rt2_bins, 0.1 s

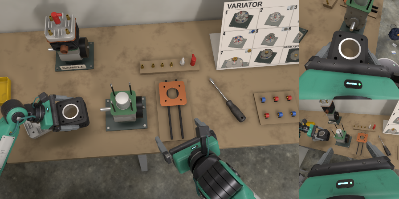R 543 -354 363, 71 28 -64, 37 -93 1, 110. L 712 8 99, 16 -74 -65, -98 -20 -1, 106. Base. Camera 350 -267 1113, 37 -2 -93, -7 -100 -1

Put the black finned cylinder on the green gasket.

0 128 128 128 128 128 128 1 120 129 140 128 129 142 33 128 128 128
